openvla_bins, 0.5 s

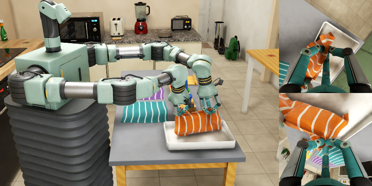R 193 91 1328, 16 72 68, -99 13 9, 2, tips 0 -12 144, 7 2 142, -7 4 142. L 338 86 1329, 26 89 38, 84 -1 -54, 1, tips 0 9 143, 7 -3 144, -8 -2 144. Base. Camera 739, -3 -91 -41

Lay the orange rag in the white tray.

129 166 115 114 128 128 40 128 128 128 128 128 128 128 128 128 130 166 114 125 128 128 53 128 128 128 128 128 128 128 128 128 128 128 128
